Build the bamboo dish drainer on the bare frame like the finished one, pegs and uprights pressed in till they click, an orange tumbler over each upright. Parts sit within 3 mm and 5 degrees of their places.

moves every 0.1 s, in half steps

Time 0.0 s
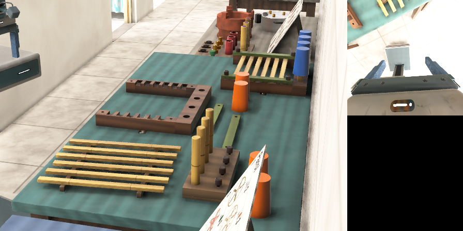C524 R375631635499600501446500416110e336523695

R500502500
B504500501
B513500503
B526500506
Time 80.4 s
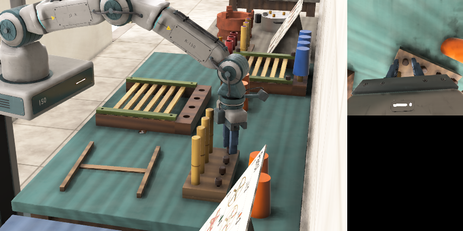C524 R536685604499600499527500404035e463591638

hold
R500502500500500500465
hold
hold
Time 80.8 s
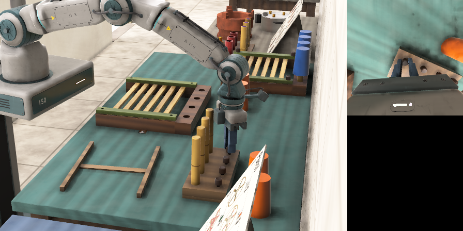C524 R536685604499600499527500404017e463591638

hold
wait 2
R500456500
R500410500
R497388504
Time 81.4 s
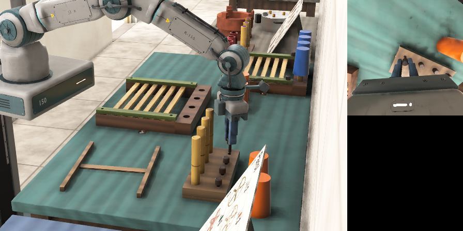C524 R536675604499600499527499404017e461585638

R492398509
R483408523
R469418541
R453438560
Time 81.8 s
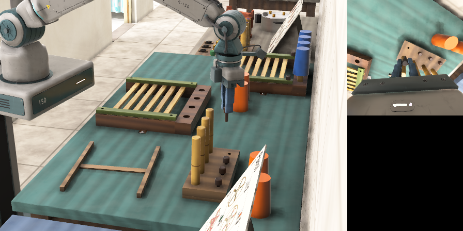C524 R532654609500600499527499404017e455570643

R442462572
R439484579
R438500581
R437512581
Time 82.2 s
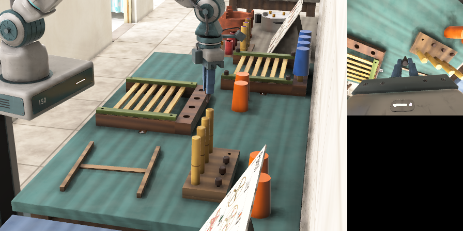C524 R521649624500600499527499404017e445552652

R437522581
R439530579
R441536578
R442542574
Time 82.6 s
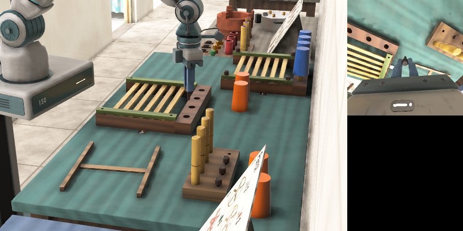C524 R507655643499600499527499404017e439543660

R443550570
R450564563
R461572551
R478558528
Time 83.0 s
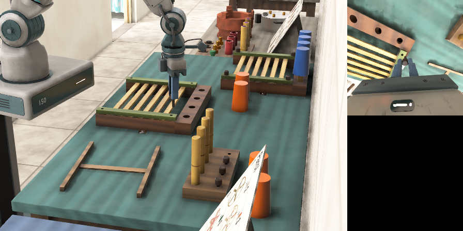C524 R496668657499600499527499404017e440543665

R492536509
R500516500
R500508500
hold
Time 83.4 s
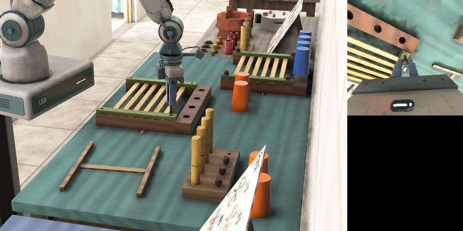C524 R495673659499600499527500404017e442545665

hold
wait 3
R500504500
R500508500
R500512500
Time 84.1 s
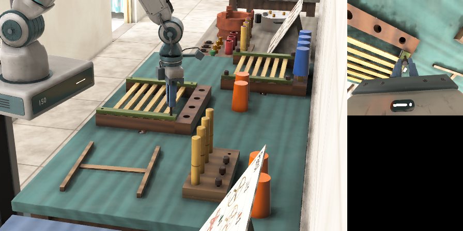C524 R495674659499600499527500404017e442545665

R500516500
R500512500
hold
hold
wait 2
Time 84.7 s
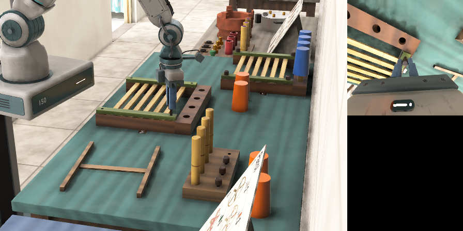C524 R495675659499600499527500404017e444546665

R500516500
R500528500
R500532500
R500532500
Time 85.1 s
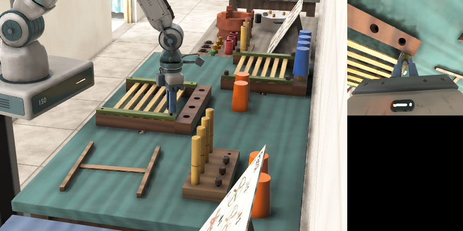C524 R495678659499600499527500404017e446548665

R498530500
R500526500
hold
hold
